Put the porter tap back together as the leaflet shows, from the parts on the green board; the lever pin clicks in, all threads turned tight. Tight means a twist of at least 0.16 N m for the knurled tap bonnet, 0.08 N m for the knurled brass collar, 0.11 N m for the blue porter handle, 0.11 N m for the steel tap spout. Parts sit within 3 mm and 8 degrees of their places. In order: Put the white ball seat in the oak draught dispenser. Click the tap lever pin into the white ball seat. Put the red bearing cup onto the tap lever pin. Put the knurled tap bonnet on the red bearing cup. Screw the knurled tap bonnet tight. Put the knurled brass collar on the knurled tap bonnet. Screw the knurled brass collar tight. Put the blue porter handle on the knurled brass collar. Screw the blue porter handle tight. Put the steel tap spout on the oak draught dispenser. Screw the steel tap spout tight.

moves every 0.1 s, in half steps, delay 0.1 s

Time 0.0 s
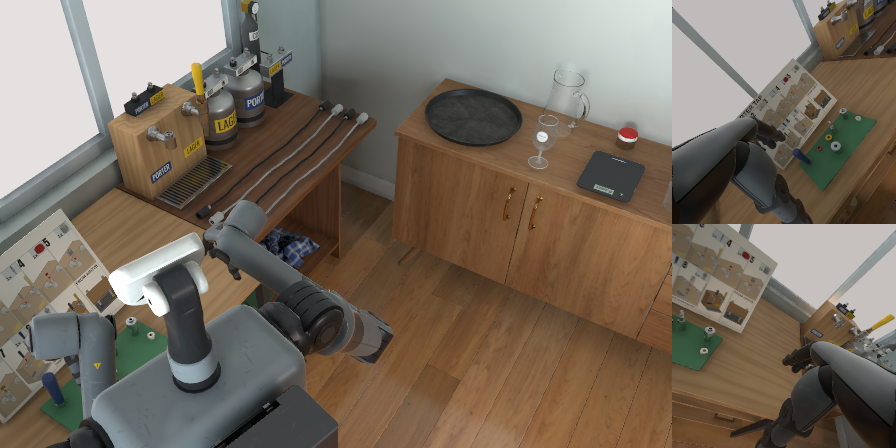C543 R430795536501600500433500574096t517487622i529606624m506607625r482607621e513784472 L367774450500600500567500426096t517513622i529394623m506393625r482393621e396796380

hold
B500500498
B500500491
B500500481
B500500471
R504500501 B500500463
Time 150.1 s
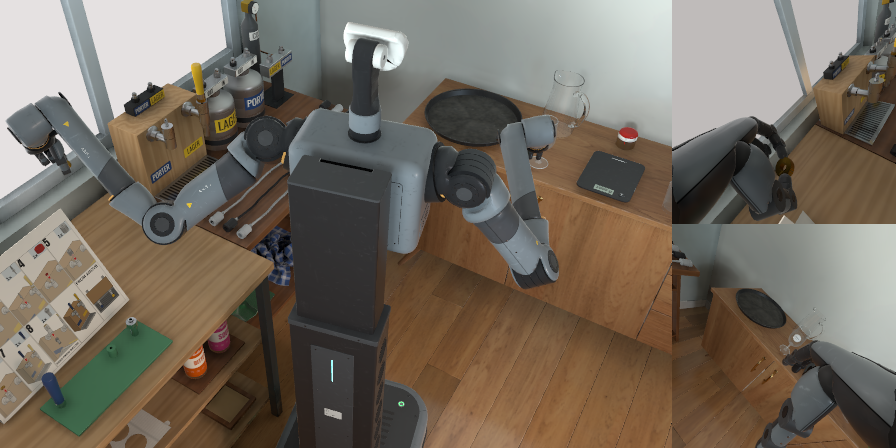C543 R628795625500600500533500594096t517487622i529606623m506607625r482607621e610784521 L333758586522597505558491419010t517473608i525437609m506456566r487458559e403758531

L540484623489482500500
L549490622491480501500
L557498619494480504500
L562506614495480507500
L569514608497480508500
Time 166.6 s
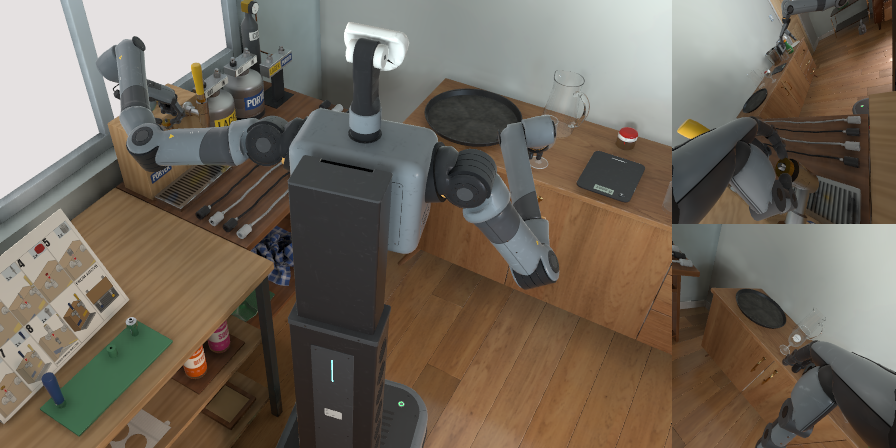C543 R628795625500600500533500594096t517487622i529606623m506607625r482607621e610784521 L378778656500600500402500479011t518473607i525437609m506455563r486457557e391739575

L499508502500502500500
hold
Lt500496499i499506498
L499504502t500499499i500502499
L499502502t500501500i500499500
L499500502t500502500
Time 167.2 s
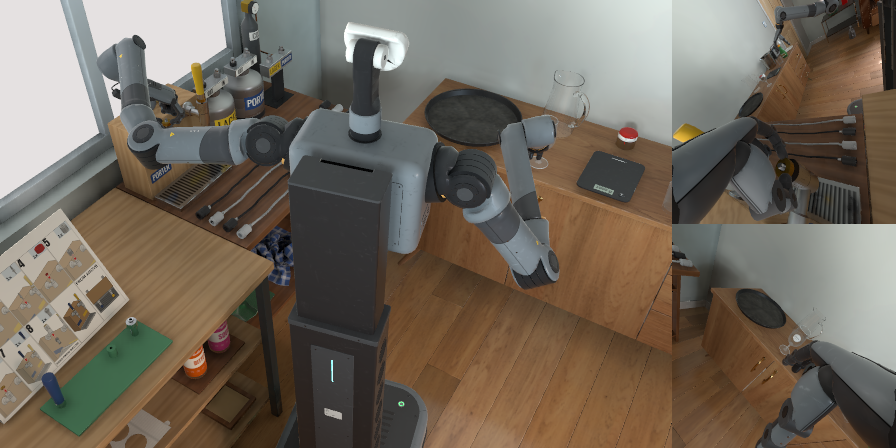C543 R628795624500600500533500594096t517487622i529606623m506607625r482607621e610784521 L378778656500600500402500481011t517473607i525437609m506455563r486457557e391738576

L499500502498496499500t500503500i500498500
L499500502500472500500t500503500i500497500
L497502501500444500500t500505500i501494500m500500502r500501502e495512445
L497502497500420500500m500501505r500501505
L497498497500404500500t500501500m500500506r500501505
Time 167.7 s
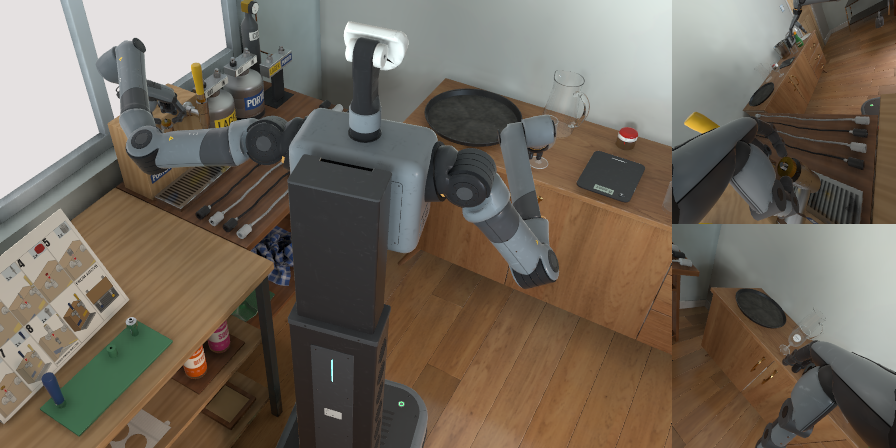C543 R628795625500600500533500594096t517487622i529606623m506607625r482607621e610784521 L378778656500600500408500461017t517477607i526432609m506455564r487458557e390740571

L497498497502398501500m500500506r500501506
L497498497502398501500m500500506r500501505
L499498497502398501500m500501505r500501504e515518429
L499500497502398501500e517526447
L499500497502398501500
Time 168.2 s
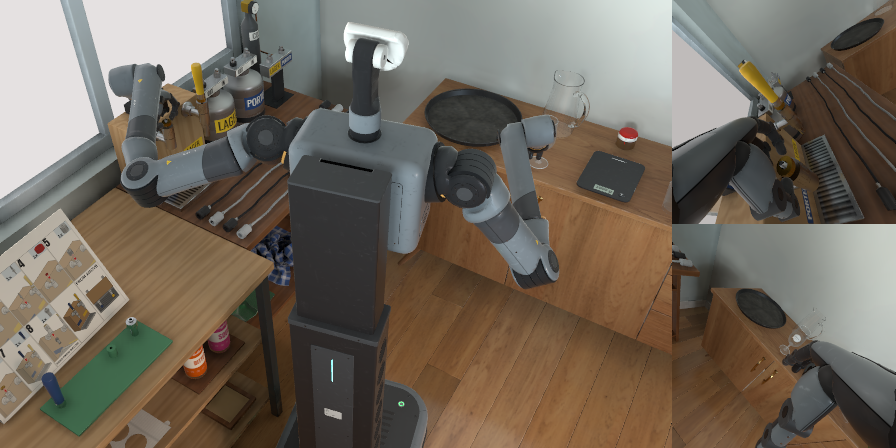C543 R628795625501600500533500594096t517487622i529606623m506607625r482607621e610784521 L377778655500600499478499403019t518478607i526429609m506456573r487460566e392745548

L501500496500398500500
L503500497499398502500
L503502499499396502500
L503500499501396503500
L501500498499400502500e487492564
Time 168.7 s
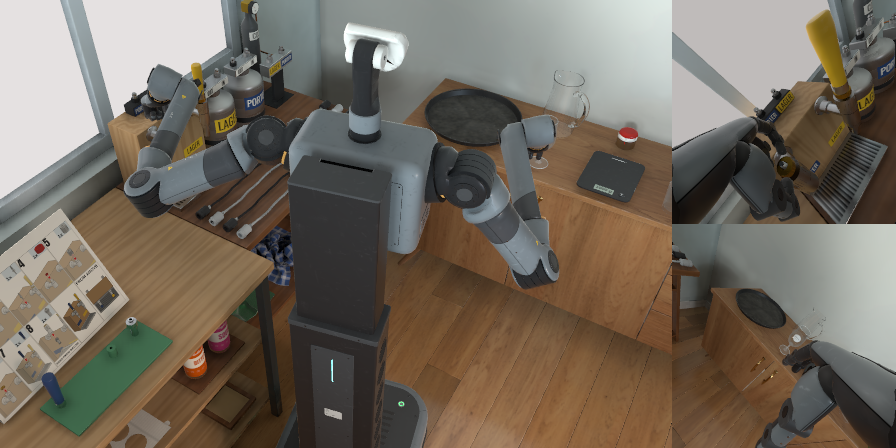C543 R628795625501600500533500594096t517487622i529606623m506607625r482607621e610784521 L377778654501600500568499426019t518478607i526429609m506456575r487460566e394749546

L501500498499412502500
L501498498499430502500e492488561
L503498499497460501500
L501498498497486501500
hold
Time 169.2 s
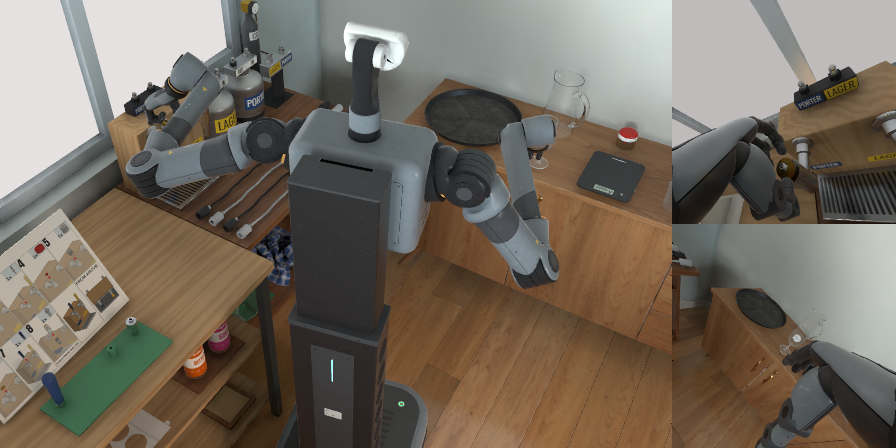C543 R628795625501600500533500594096t517487622i529606623m506607625r482607621e610784521 L378778654500600501599500488019t518478607i526429609m506456575r487460566e391747561

hold
Lt500498501i500503500
Lt500495501i500505500
Li500505500
Lt500497500i500505500
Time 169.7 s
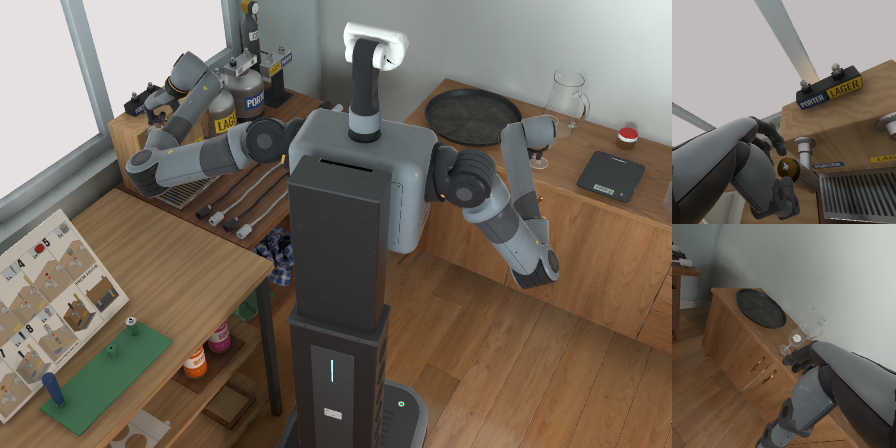C543 R628795625500600500533500594096t517487622i529606623m506607625r482607621e610784521 L377778654500600500599500489016t518476608i526432609m506456575r487460566e391747561

L500500500t500503500i500505500
Li500505500
Lt500500499i500501499
Lt500496498i500502498m500500499r500500499
L502500501500506500500m500500497r500500497
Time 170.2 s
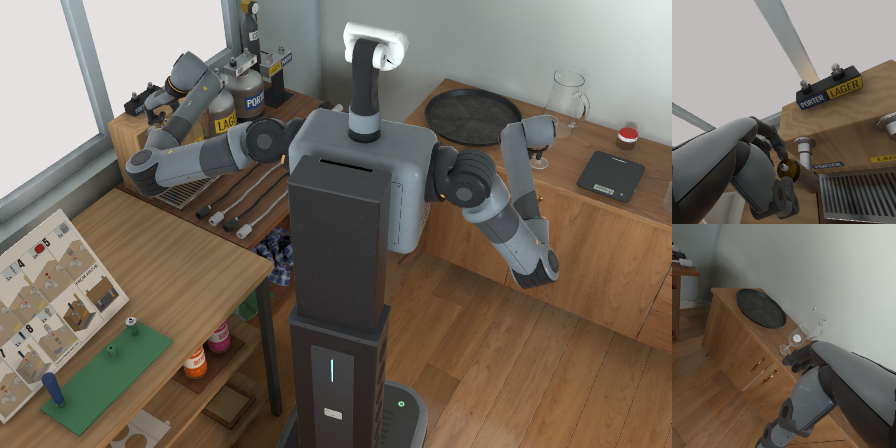C543 R627795625501600500533500594096t517487622i529606623m506607625r482607621e610784521 L377778654500600500599500489013t517477608i525438609m506456575r487460566e391747561

L500502500500528500500t500497499
L497504501500554500500t500497500i499504499m500500497r500500497
L497506501500580500500m500500497r500500497e507500434
L497508503501596498500t501497499i500506498m500500497r500500497
L497508503501602498500t501496499m500500497r500500497
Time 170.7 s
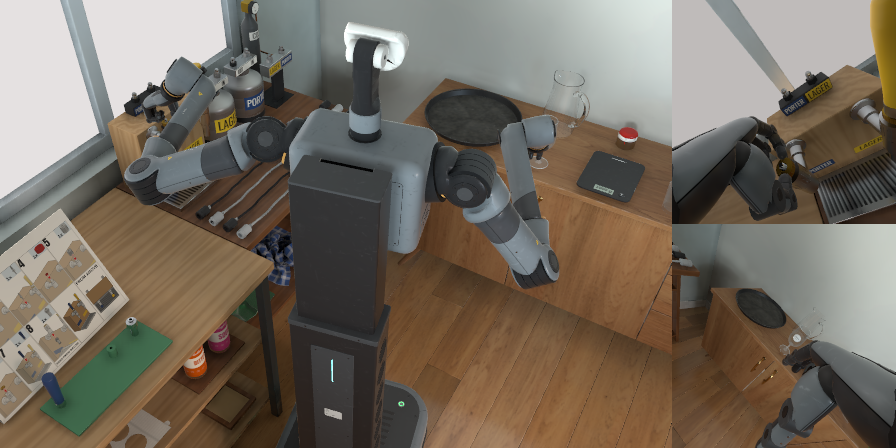C543 R628795625500600500533500594096t517487622i529606623m506607625r482607621e610784521 L377778654500600500588500453010t517473607i525437608m506456570r487460562e392747552

L499508504500602500500i500507497m500500497r500500497
L499508504500602500500t500496498m500500497
L499508504501602498500m500500497r500499498
L500508504499602497500
L500508504498604499500
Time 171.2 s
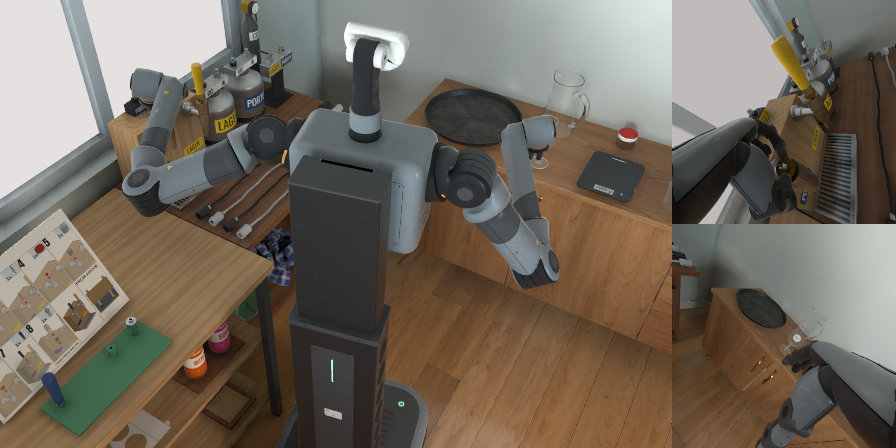C543 R628795624500600500533500594096t517487622i529606623m506607625r482607621e610784521 L377778655500600500511500401010t517473607i525437608m506456566r487460558e393745544

L502508505501604498500t501496499m500499499r500499499
L502508505499604497500
L503508503499604497500
L503508503499600497500
L503508503498588499500
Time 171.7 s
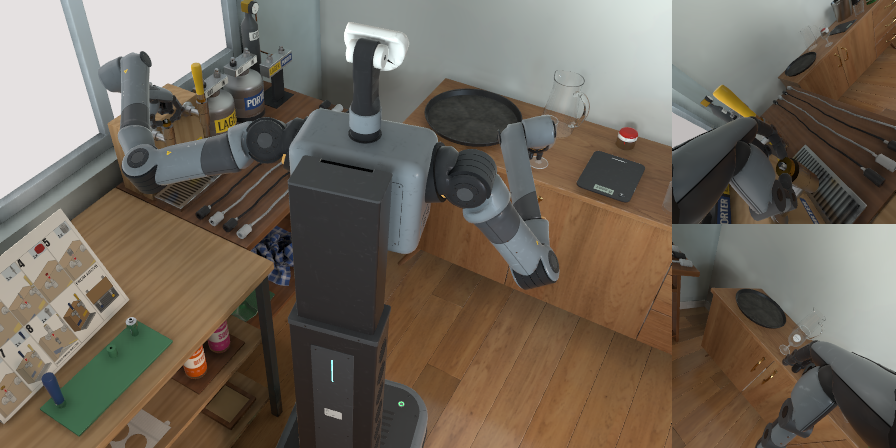C543 R628795624500600500533500594096t517487622i529606623m506607625r482607621e610784521 L378778656500600500424500435010t517473607i525437608m506455564r487458557e390742562

L502506501498570499500
L500506500498540499500e503482539
L499506502498514499500
hold
hold
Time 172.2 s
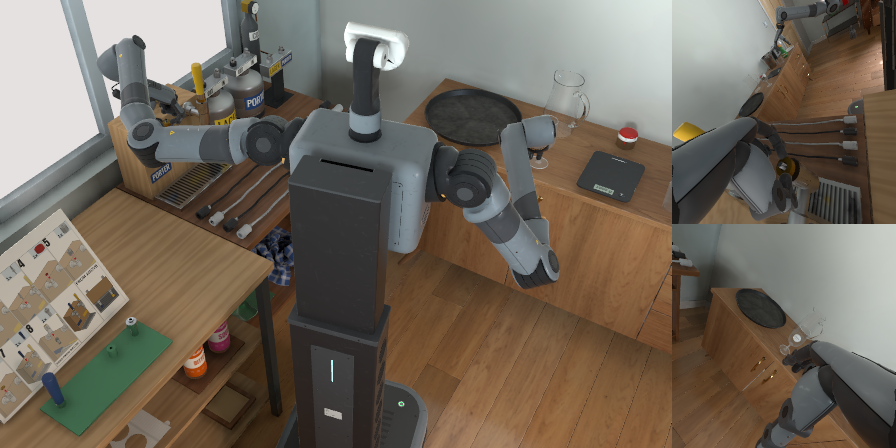C543 R628795625500600500533500594096t517487622i529606623m506607625r482607621e610784521 L378778656500600500402500481010t518473607i525437608m506455564r487458557e391737576

L500504500t500497499i499505498r500499500
L500502500t500499500i500502500
Lt500501500i500499500r500501500
L500502500500496500500t500502500i500499500r500501500
L500502500500472500500t500503500i500498500
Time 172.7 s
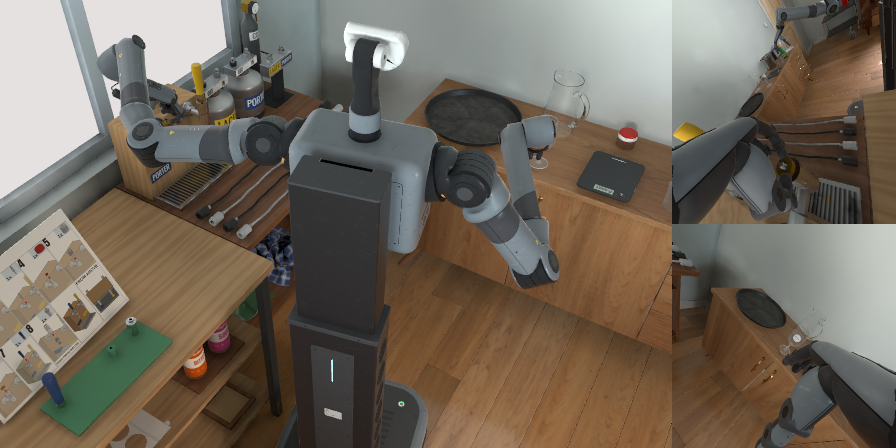C543 R628795625500600500533500594096t517487622i529606623m506607625r482607621e610784521 L378778656500600500402500481011t518473607i526436609m506455564r486458557e391737576

L498502499500444500500t500503500i500498500
L496500499500420500500t500505501i500496500
L497498497500404500500t500504500e499516410
L497498497500398500500t500501500i500497500m500501505r500501504
L497498497500398500500i500498500m500501507r500502506
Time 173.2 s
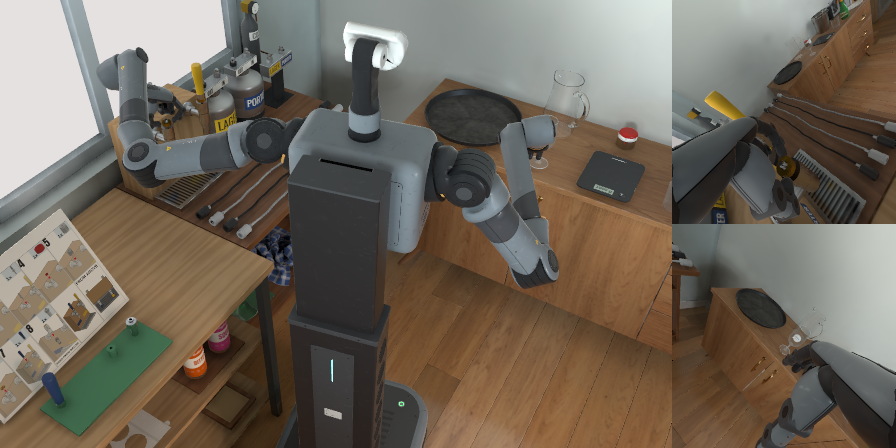C543 R627795625501600500533500594096t517487622i529606623m506607625r482607621e610784521 L377779656500600500428500431019t517479608i526432609m506455564r487458557e390742561

L499498497502398501500m500501507r500501507e517526432
L501500498502398501500i500499500m500500506r500500506e519532447
L501500498502402501500e509504463
L501500498500404500500
L501500496499404502500m500500501r500500501
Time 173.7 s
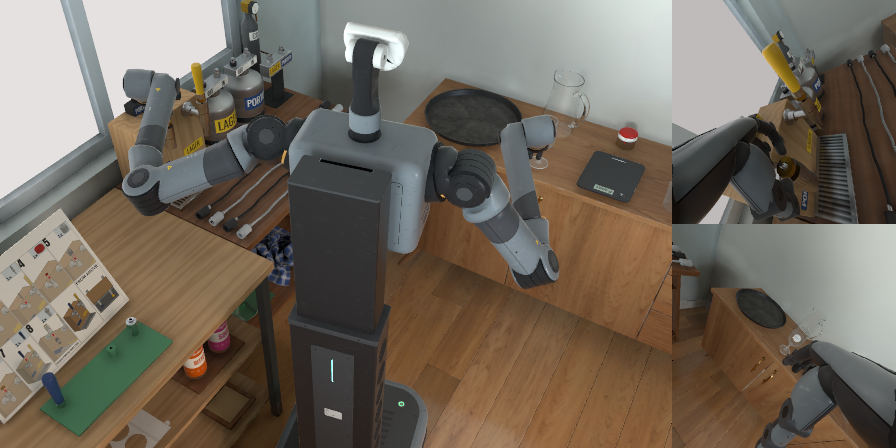C543 R628795625501600500533500594096t517487622i529606623m506607625r482607621e610784521 L377778655500600500515500401019t518478608i526430609m506456574r487460566e393745543

L503500499499400502500
L503502499499398502500e490500550
L503502499499398502500
L501500498499408502500e489492571
L501498498499424502500
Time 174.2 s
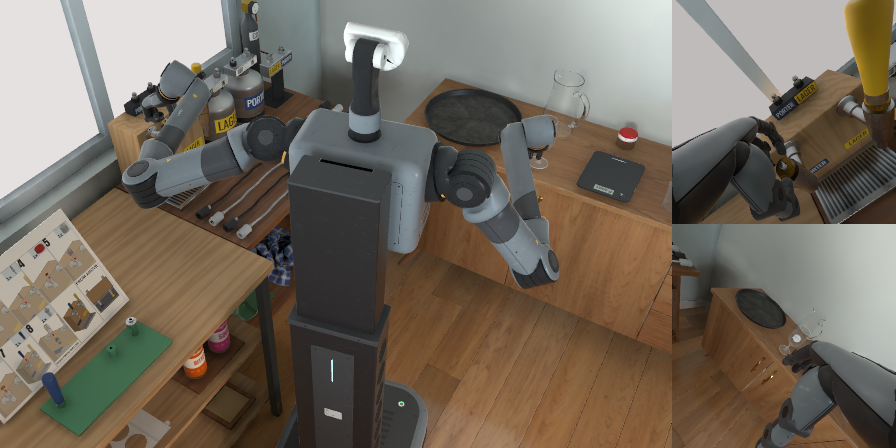C543 R628795625501600500533500594096t517487622i529606623m506607625r482607621e610784521 L377778654501600500589499454019t518478608i526430609m506457575r487460567e392746552

L501498498497454501500
hold
hold
hold
hold
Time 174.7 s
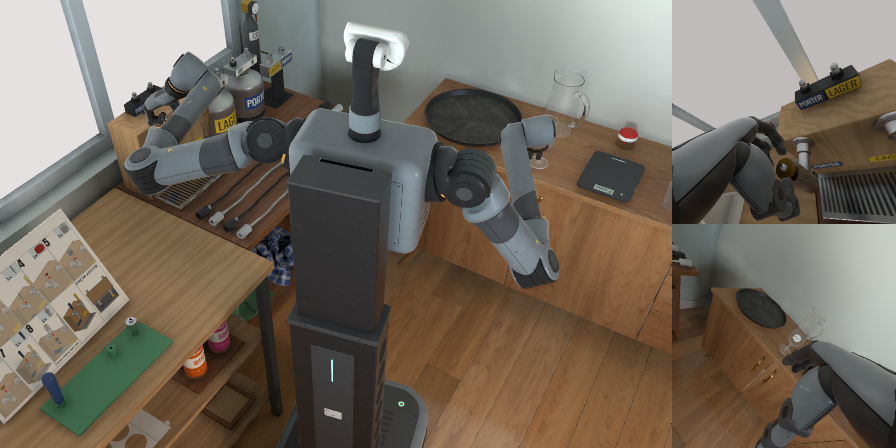C543 R628795625501600500533500594096t517487622i529606623m506607625r482607621e610784521 L377778654500600500599500489019t518478608i526430609m506457575r487460567e391745561

Lt500496500i500504500
Lt500495500i500505500
hold
Lt500502500i500505500
L500500500i500505500
